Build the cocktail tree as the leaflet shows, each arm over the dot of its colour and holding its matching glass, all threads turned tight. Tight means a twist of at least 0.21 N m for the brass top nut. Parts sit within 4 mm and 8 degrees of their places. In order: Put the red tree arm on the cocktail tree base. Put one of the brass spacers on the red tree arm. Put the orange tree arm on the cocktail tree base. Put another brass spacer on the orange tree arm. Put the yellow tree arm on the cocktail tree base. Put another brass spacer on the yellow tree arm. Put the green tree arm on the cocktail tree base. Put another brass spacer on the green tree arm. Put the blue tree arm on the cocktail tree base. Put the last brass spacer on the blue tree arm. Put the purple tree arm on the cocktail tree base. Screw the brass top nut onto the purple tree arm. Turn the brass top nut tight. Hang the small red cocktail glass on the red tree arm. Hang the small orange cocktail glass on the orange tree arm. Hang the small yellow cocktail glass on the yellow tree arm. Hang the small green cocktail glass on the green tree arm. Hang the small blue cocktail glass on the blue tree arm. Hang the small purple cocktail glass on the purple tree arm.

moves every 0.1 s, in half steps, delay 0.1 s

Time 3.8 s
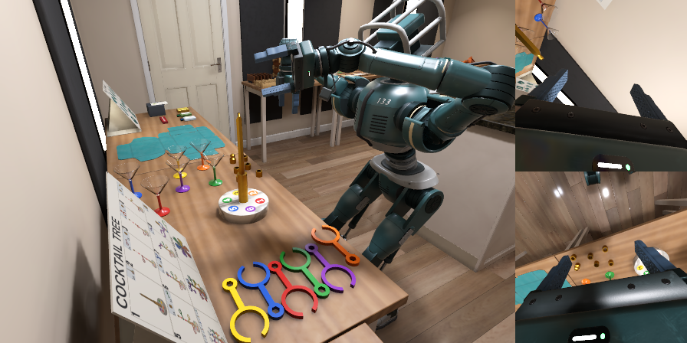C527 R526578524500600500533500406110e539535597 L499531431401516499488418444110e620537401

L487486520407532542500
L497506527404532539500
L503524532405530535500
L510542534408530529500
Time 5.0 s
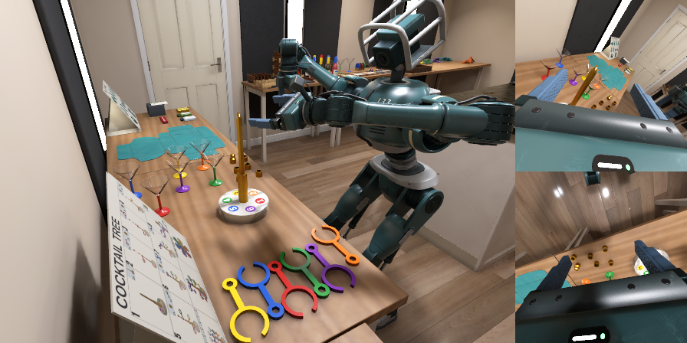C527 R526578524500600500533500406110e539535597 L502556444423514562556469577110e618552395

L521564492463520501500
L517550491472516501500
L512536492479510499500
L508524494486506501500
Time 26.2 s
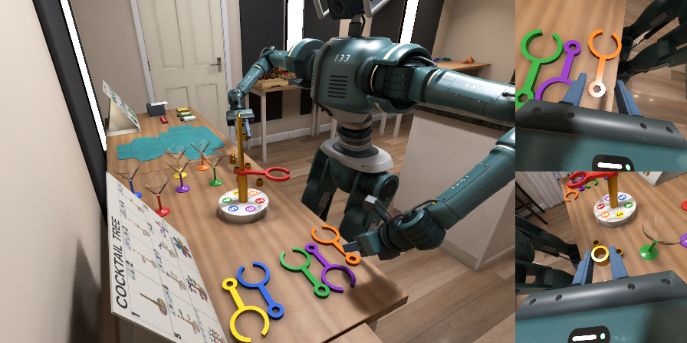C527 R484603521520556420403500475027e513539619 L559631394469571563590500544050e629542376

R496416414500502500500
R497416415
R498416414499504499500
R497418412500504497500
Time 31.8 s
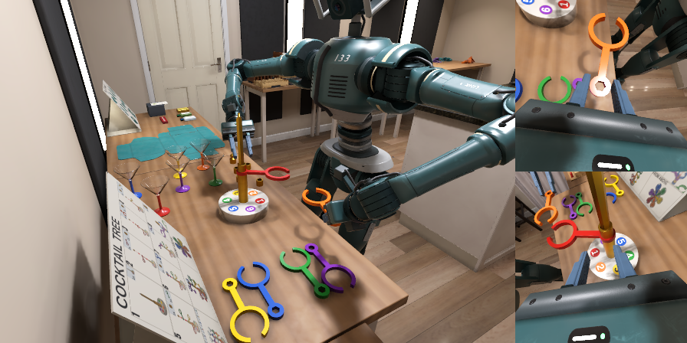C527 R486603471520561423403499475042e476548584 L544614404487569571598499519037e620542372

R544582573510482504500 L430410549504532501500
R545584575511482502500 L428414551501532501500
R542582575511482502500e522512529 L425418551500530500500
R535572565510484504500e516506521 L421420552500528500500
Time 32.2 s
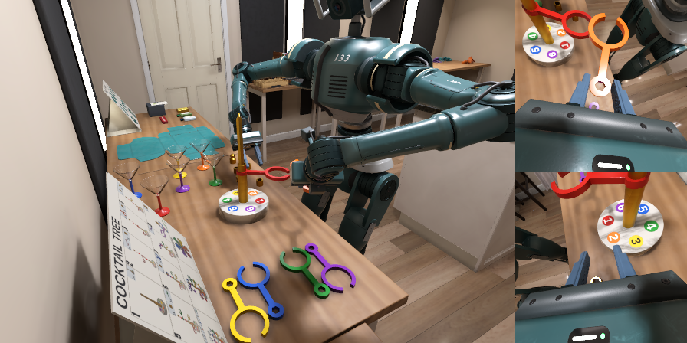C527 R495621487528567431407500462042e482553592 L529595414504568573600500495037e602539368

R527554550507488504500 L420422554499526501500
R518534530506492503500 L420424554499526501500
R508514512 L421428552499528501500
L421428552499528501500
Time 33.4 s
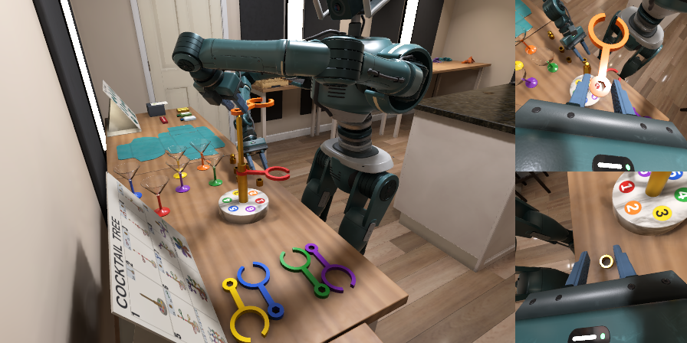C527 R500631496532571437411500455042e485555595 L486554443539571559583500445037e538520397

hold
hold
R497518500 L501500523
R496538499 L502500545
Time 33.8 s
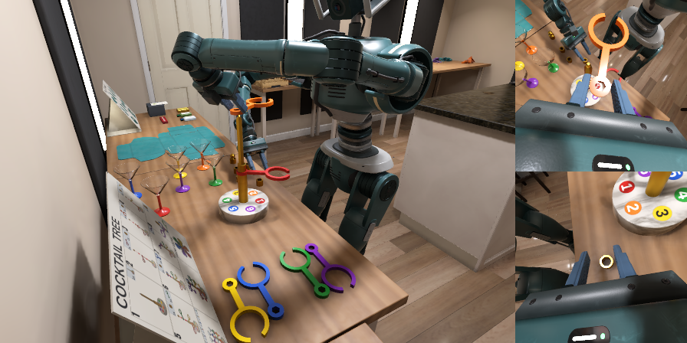C527 R500631496532571437411500455042e485555595 L485554443539571559583500445037e538520397

R496546499 L502500559499502499500
R497544500 L502502557
R499536501 L501510540500502500500
R500526500500500500460 L501518520
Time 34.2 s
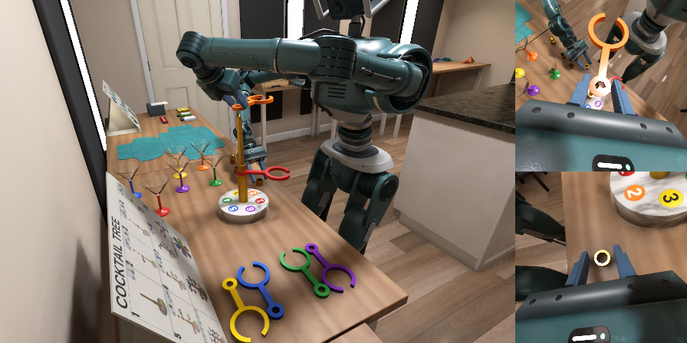C527 R500640496532571437411500455042e484559592 L486555455540571558583499444037e536520400

R500514500500500500460 L500522506
R500504500500500500460 L500524500
L500526500
L500528500e499506499
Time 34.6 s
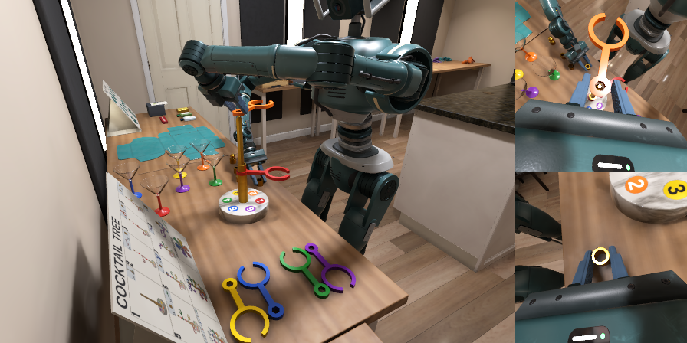C527 R499643496532571437411500455027e484561592 L486560456540571558583499444037e535522400

L500530500
L500534500
L500550500
L500564500
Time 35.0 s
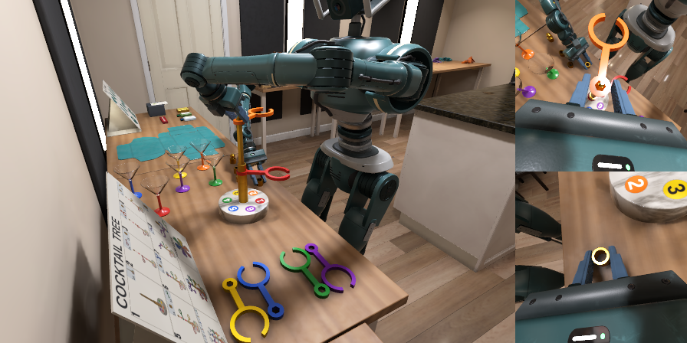C527 R499643496532571437411500455027e484561592 L486567456540571558583500444037e535524400

L500574500
L500574500
L500574500e496532502
L500574500e497528503
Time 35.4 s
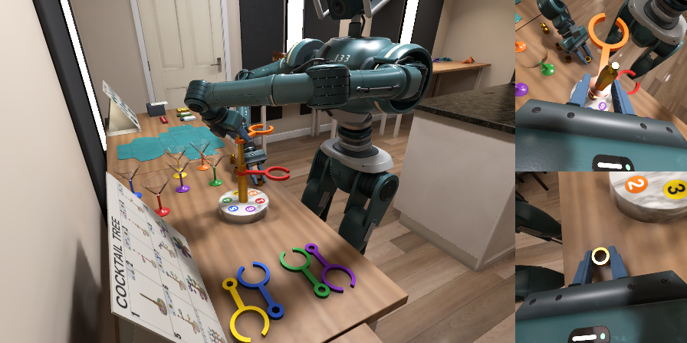C527 R499643496532571437411500455027e484561592 L486582456540571558583499444037e534532399

L500570500
L500562500
L500544500
L500528500
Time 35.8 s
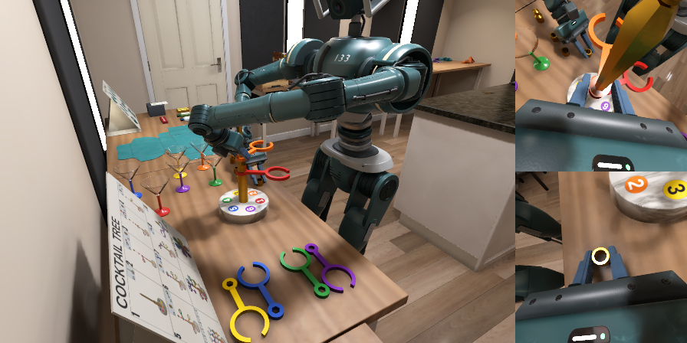C527 R499643496532571437411500455027e484561591 L486596456540571558583499444037e533539400

R500500500 L500514500
hold
hold
L500500500499500501513
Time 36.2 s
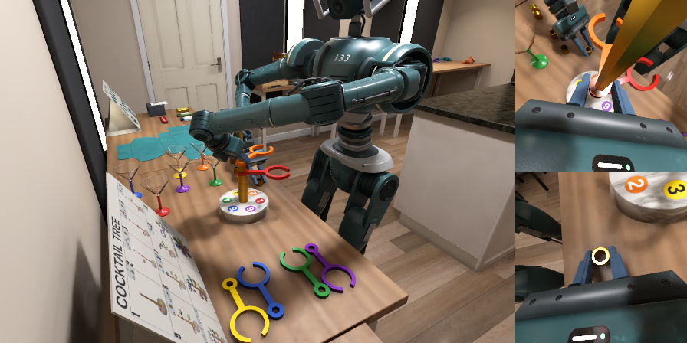C527 R499643496532571437411500455027e484561591 L486599456540571558583500444037e532541401

hold
hold
hold
R500496500 L498496496
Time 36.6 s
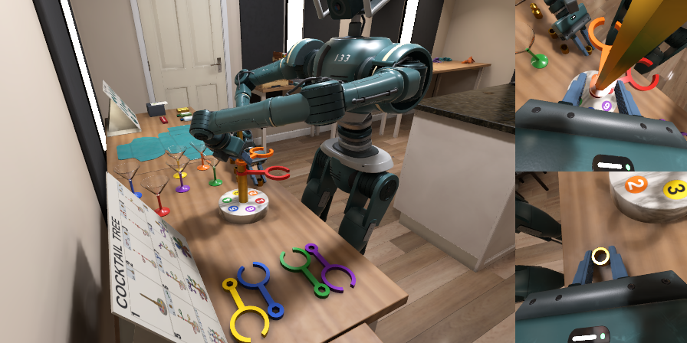C527 R499643496532571437411500455027e484561591 L486599456540572558583500444050e533541400

R497476500 L489484482
R494450500 L479472467500498500500
R487426502 L474470451497496500500
R477412504501500501500 L474476443496494502500
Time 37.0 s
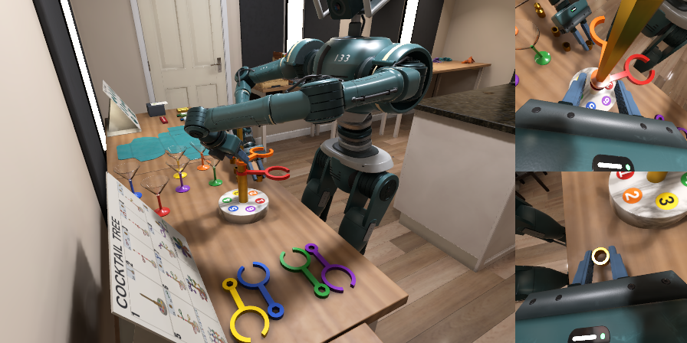C527 R499636496532571437411500455027e484558593 L483595451539572558583500444050e532540401

R466398504 L482494437493488504500
R462390503503498500500e506450520 L492514432488480508478
R462384497503498500500 L500536415481472509500
R463384490 L503550399476464511500
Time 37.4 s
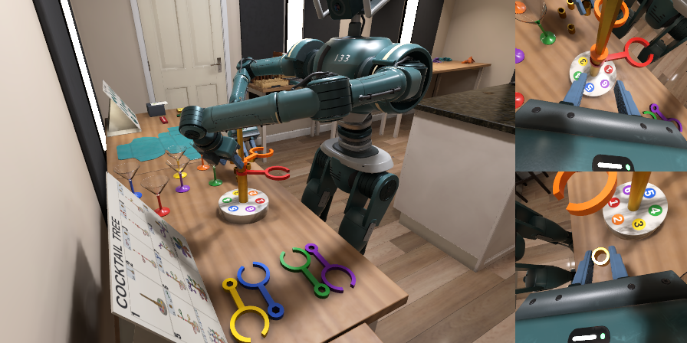C527 R491614497531572438411500455027e486549599 L480595438530577556589499454044e535538397

R468386476 L505558389473460511500
R475390460500500500500 L506558388472460509500e552488456
R480394446 L506558385469460507500
R485396437 L507558384469460504500
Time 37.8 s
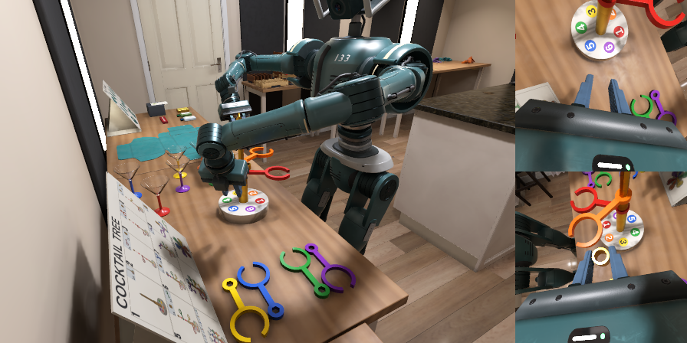C527 R485590490531573439411500455027e484542597 L481607414509589545598499481028e546537386

R489400430499500499500 L507558384470460502500
R490402425496500499500e462460432 L509558382470460500500
R489404424 L510556384469460498500
R488410428496502499500 L511554385470460497500
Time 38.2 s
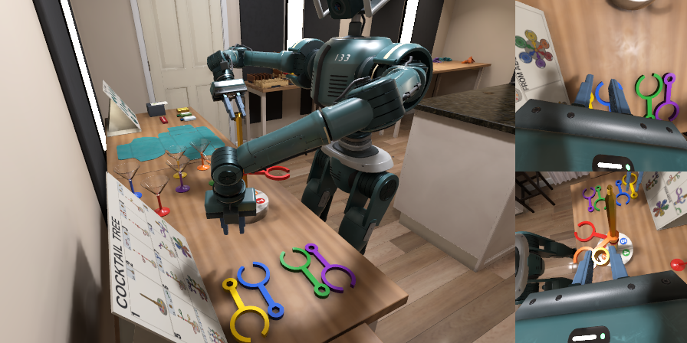C527 R482569475532572438411500455027e476535585 L483620389498597526599499511028e553537381

R491428442 L512554388472462495500
R494448459 L512550393474464492500
R498472479 L510540416477470492500
L508528442484478493500
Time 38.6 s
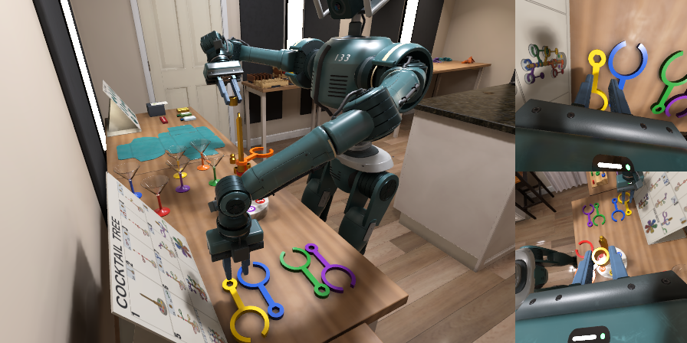C527 R480555464531571437411500455027e472528573 L485631366498600505592500538028e552542382

R499500501 L503514470
L500504492497498500500
hold
hold
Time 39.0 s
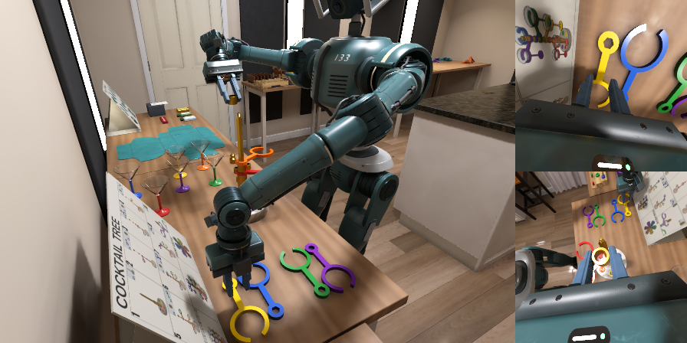C527 R480554464531571437410500455027e472527572 L486633361500600500590500544028e550546384

R511502477 L500516500
R521504457 L500534500
R524506451 L500544500
R520508458 L500542500
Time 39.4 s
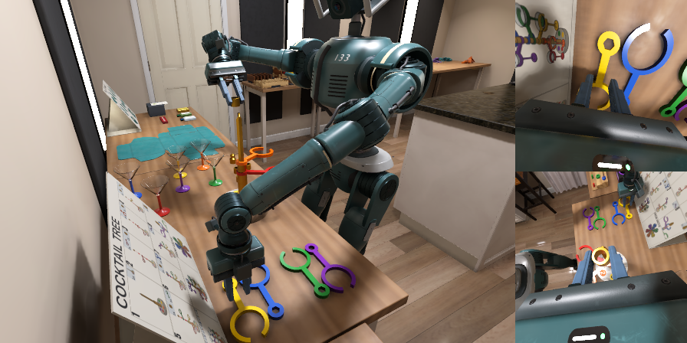C527 R482555460532571437411500455027e470527568 L486637361500600500590500544028e549548385

R512516476 L499532501
R504522490e498502493 L500524500500500500472
R500526500e500504500 L500512500
R500526500
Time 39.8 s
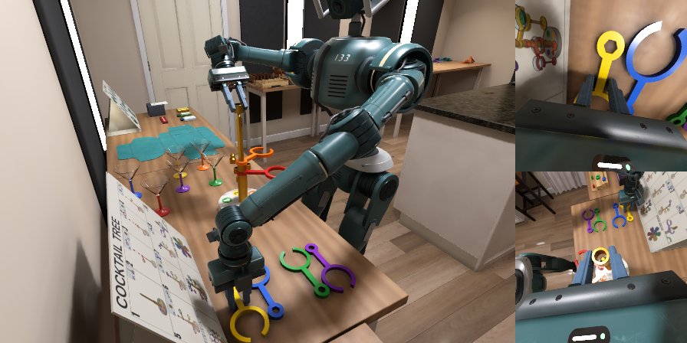C527 R485559454531571437410500455027e469527563 L486644361500600500590500544021e547554387

R500528500 L500500500
R500530500
R500540500
R500552500
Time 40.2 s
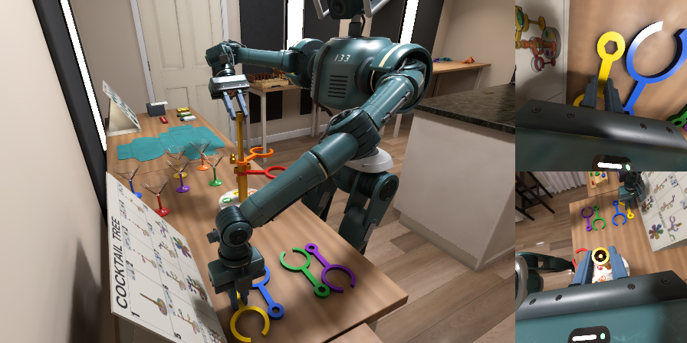C527 R485565454531571437410500455027e469529563 L486645361500600500590500544013e547554387

R499564501
R499574501
R500578500
R500576500
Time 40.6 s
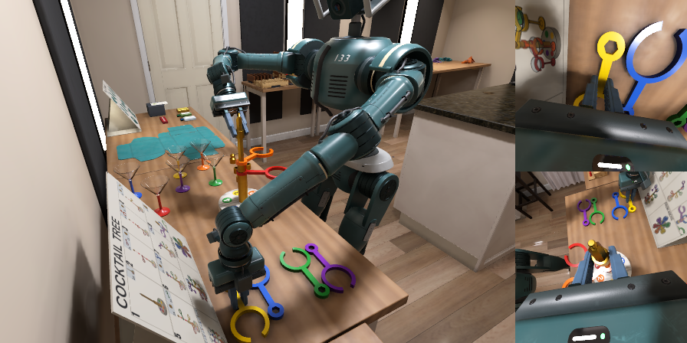C527 R485579454532571437411500455027e469535563 L486645361500600500590500544013e547554387

R500572500e498524493
R499566499e500524494
R499548499e500520494
R500530500
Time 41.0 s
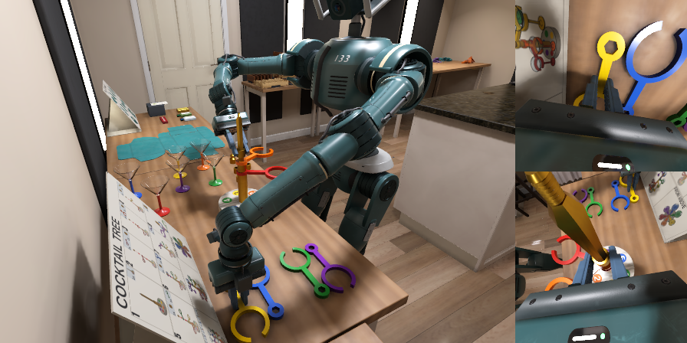C527 R485594454532571437411500455027e468542562 L486644360500600500590500544013e547554387

R500516500
R500504500
hold
hold
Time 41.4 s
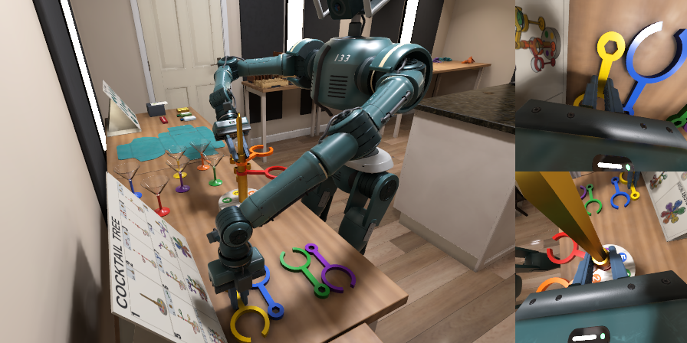C527 R485597454532571437411500455027e468544562 L486645361500600500590500544013e547554387

R500500500500500500515
hold
hold
hold
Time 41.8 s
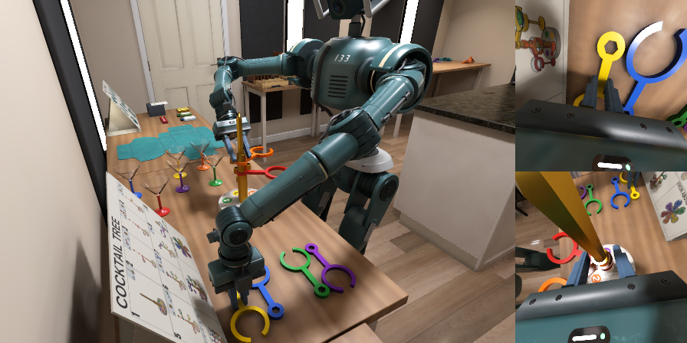C527 R485597454531571437411500455042e468544562 L486645361500600500590500544013e547554387

R496492510 L499486501500498500500
R487478526 L499464504499494499500
R479468543500502500500 L498440514499486499500
R476466555 L497428527499474499500
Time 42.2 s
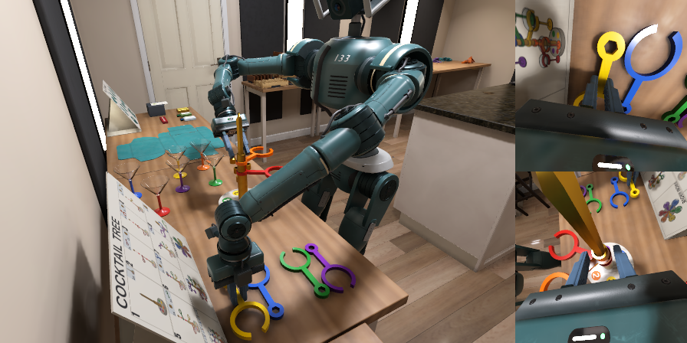C527 R483594457531571437410500455042e469543564 L486640361500600499588500547013e548551386

R477478560500506500500 L496418543497458497500e519442480
R480496560500510500500 L494408557496444496500
R481518570500516500500 L491400568494436495500
R480538586500524500500 L491398571496430493500
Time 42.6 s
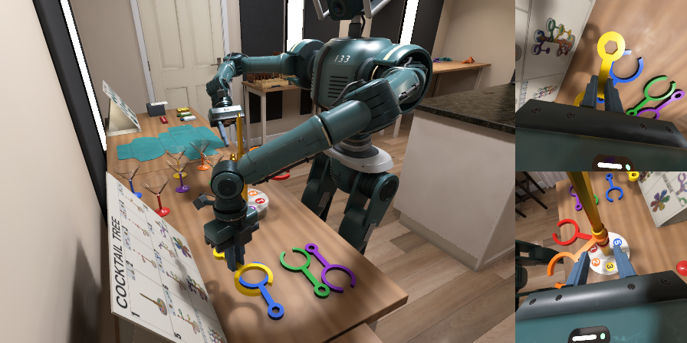C527 R479591468528571435409500459042e473542577 L485624369502600498572500569013e551539382

R486556597500528500500 L491400574498430493500
R500568593501528499500e557506583 L493400572498430493500
R516580583501530499500 L493402575498430493500
R526590568500530500500 L493404575498430493500
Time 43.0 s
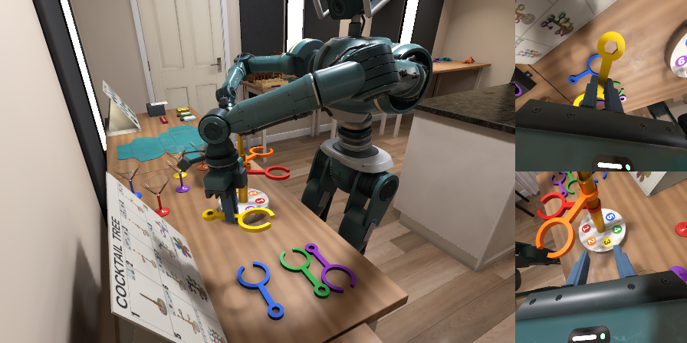C527 R477603489514571431402500480042e483544596 L483600387509600498523500597013e550524385

R523598557500526500500 L490404578501430493500
R506596546500524500500 L490404578503430494500
R489584539500522500500 L489406580503428494500e487448537
R480566528500516500500 L489408582503428494500e489448541
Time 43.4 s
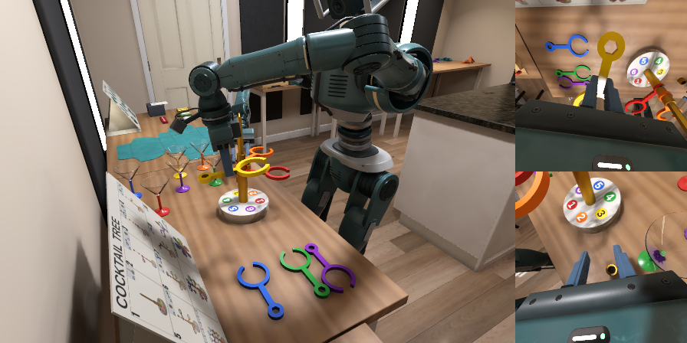C527 R480623501501570429400500500042e491547604 L481580403513599504473500596013e547513391

R481542518500510500500 L488412587503428494500e492452541
R489518506 L488418590503426497500
L486428594500426500500
L488440598499426501500
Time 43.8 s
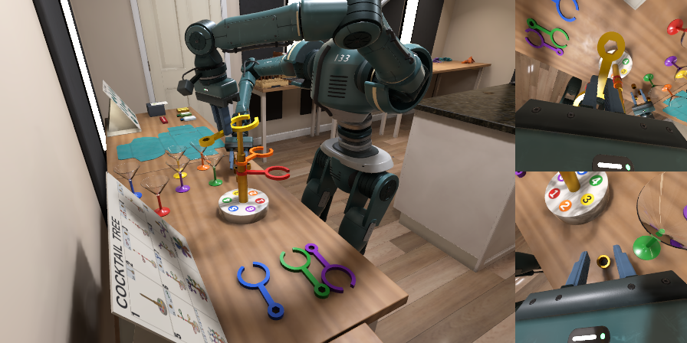C527 R477631504496570429400500506042e491550604 L478561422512599512427500568013e545502399

L488456601497426503500
L488470604493428504500
L490484608489428503500e493452575
L494498612487428502500e488456590
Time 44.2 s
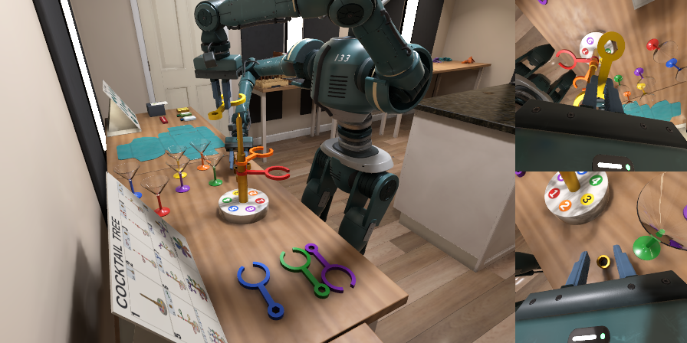C527 R477631504496570429400500506042e491550604 L476553441504599513404500528013e545493410

L497508612489428500500e485468595
L500516609490430499500
L500516593491440497500
L501514569494456497500
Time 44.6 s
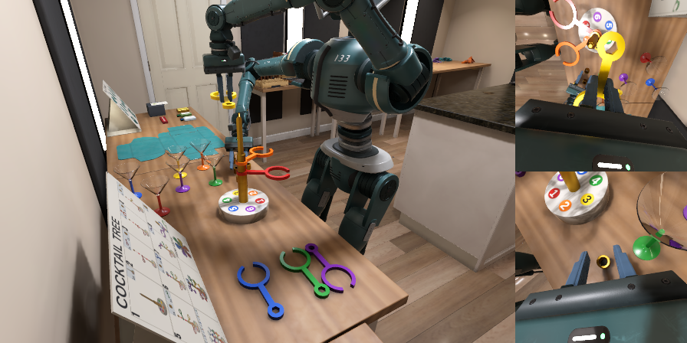C527 R477631504496570429400500506042e491550604 L475555467499600503404500471013e542485430

L500508541497474500500
L501504517500488500500
hold
hold
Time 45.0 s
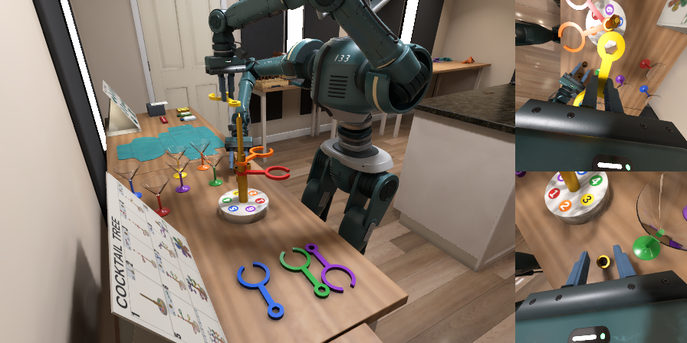C527 R477631504496570429400500506042e491550604 L475556474500600500411500455013e540485440

R503518500 L509500478
R506538500 L520502461499502499500
R506546500 L518506463
R503544500e490518485 L512514476
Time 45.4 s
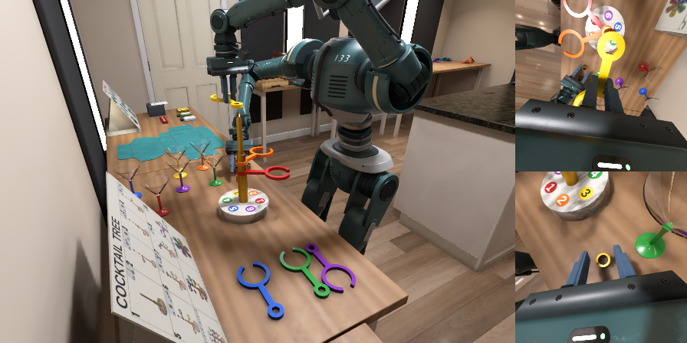C527 R478636504496570429400500506042e491552603 L478557469500600500410500456013e542484436

R500536500e491516486 L504522490
R500528500500500500460e495514490 L501526496
R500514500501500501460e498508496 L500528500
R500504500501500501460 L500526500
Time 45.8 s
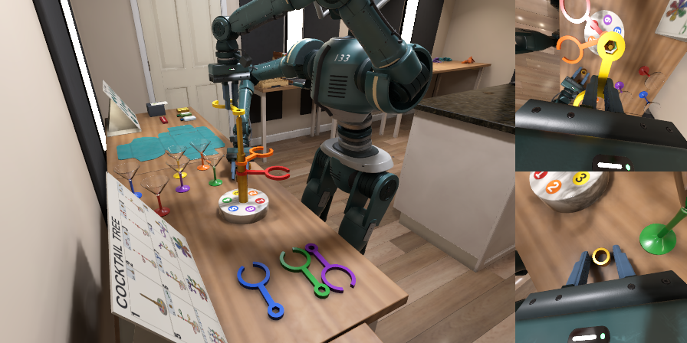C527 R478643504496570429400500506036e489556600 L479561467501600500410501456013e542484434

L500528500
L500532500
L500548500
L500562500
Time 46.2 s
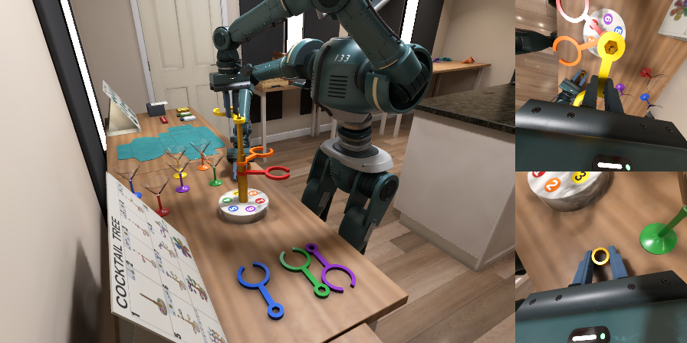C527 R478643504496571429400500506027e489556599 L479568467501600500410500456013e540486434

L500572500
L500574500
L500572500
L500564500e476534491
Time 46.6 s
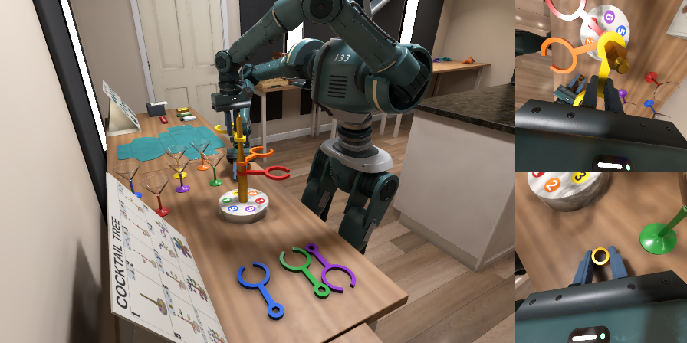C527 R478643504496571430400500506027e489556599 L479581467501600500410501456013e536491434

L500546500e483528486
R500500500 L500528500
L500512500
hold
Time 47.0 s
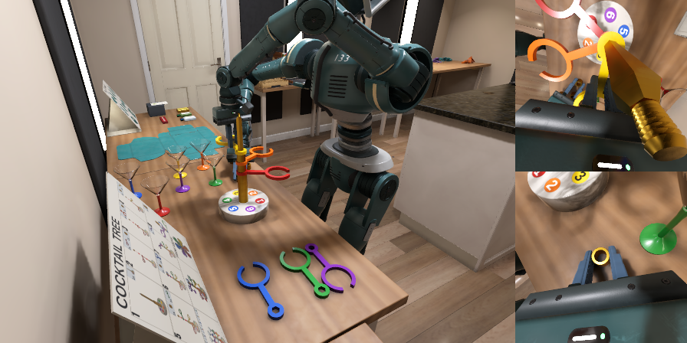C527 R478643504496571429400500506027e489556599 L479592467501600500410501456013e532496433

hold
L500500500500500500515
hold
hold
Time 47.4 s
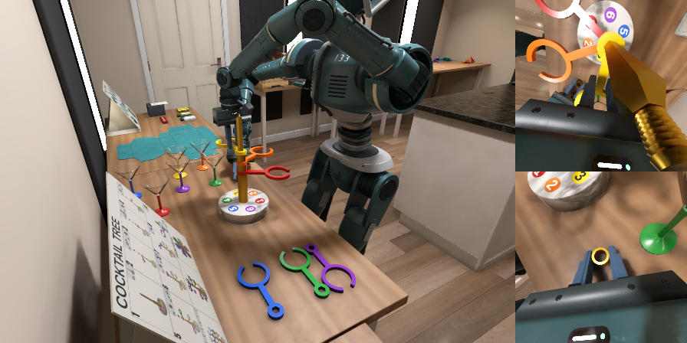C527 R478643504496571429400500506027e489556599 L479592467501600500410500456022e531497433

hold
R500496500 L499496501
R501474501 L497478509
R504448504 L493456516
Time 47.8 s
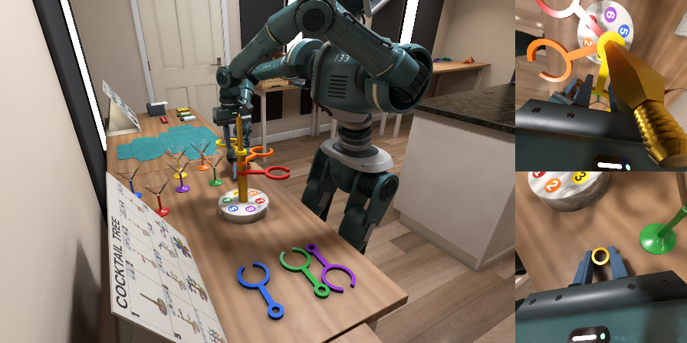C527 R478642504496571430400500506027e489556599 L478592467501600500410501456028e531497433

R510424510 L493438516501500501500
R517408514499500499500 L496426507
R517392511499498499500 L501410493
R516380504497494500500 L508396480503500500500
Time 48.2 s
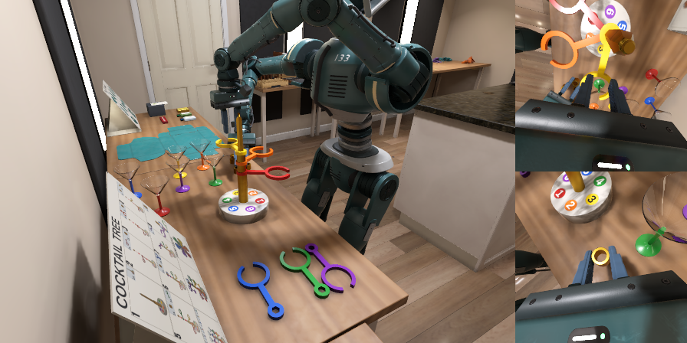C527 R481625506496571429400500506027e494549606 L477578470500600501410500456028e535492434

R512374490499488501500 L517392464
R508374477500484500500 L524400454504500501500
R503378465501484499500 L529428442
R501384452500486500500 L534460431
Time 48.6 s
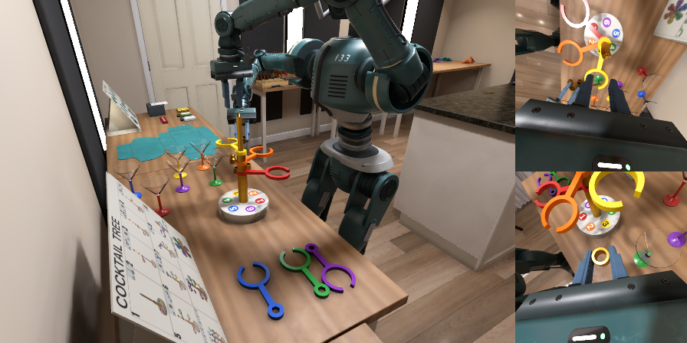C527 R483599504502570429400500497027e501542612 L481556462499600503410500456028e544483427

R502390436500488500500e446478458 L541496418e527488468
R502398425499488499500 L546524409e549494436
R500406415500490500500 L549550409499498501500e544506426
R500412407500492500500 L549568412e535522421
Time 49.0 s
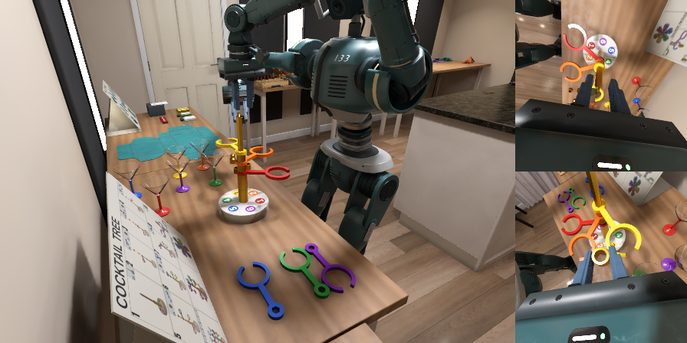C527 R483576490509570430401500488027e491537604 L490556445499600503410500456028e555480416

R499418404500492500500 L545578419e528536425
R500422407499490499500 L544580423499500499500e525554417
R500436424499492499500 L544584426e525574406
R501454446499496501500 L541584426e528584408
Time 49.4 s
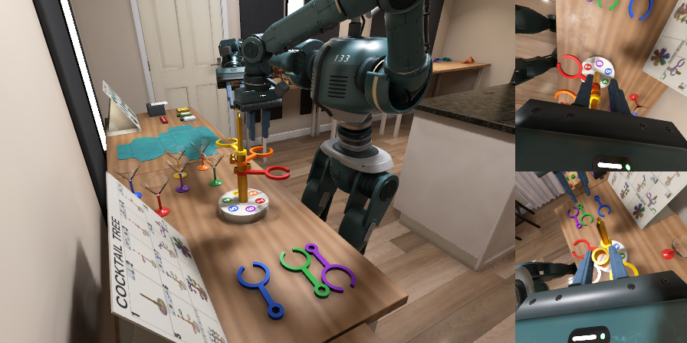C527 R483559470514571431402501481027e477529584 L500573428499600502411500455028e562487399

R500476473499498501500 L543586428499500499500e534592417
R500492492 L541586429e541600424
L541588429497500500500e547608432
L541590429497500500500e552602444
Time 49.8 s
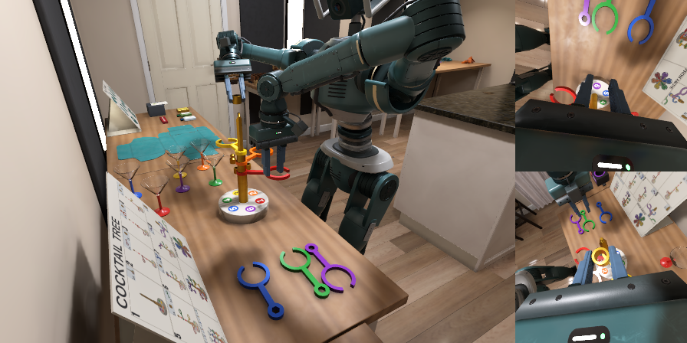C527 R483554465514571431402500480027e474525577 L509591412499600502411500455028e570507380

L541590429e550586461
L540588431e551576471
L540588431497500500500e549564480
L541588432e542556487
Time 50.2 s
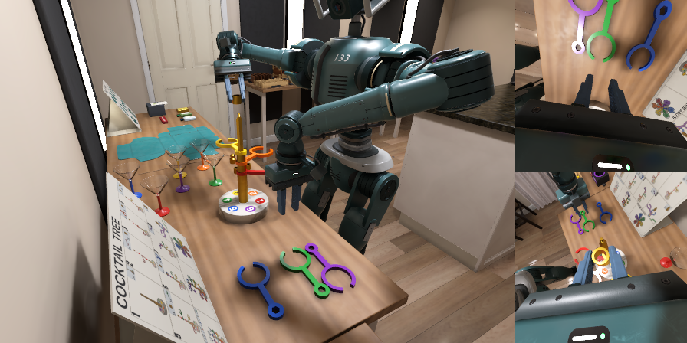C527 R483554465514571431402500480027e474525577 L518611398500600501411500455028e581526371

L540588433e542552490
L537582436
L531568447499500499500
L521548462
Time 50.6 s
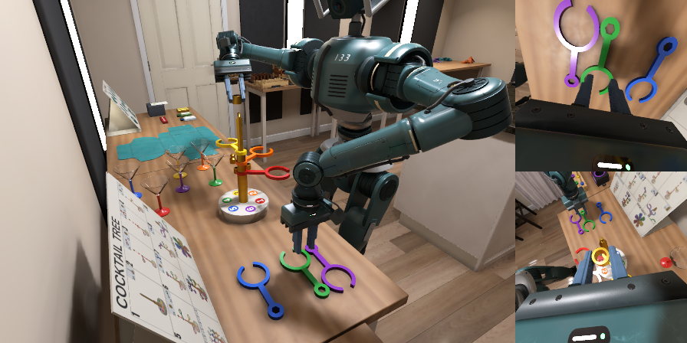C527 R483555465514571431402500480027e474525577 L526629384500600501411500455028e590537368

L512524481
hold
hold
hold
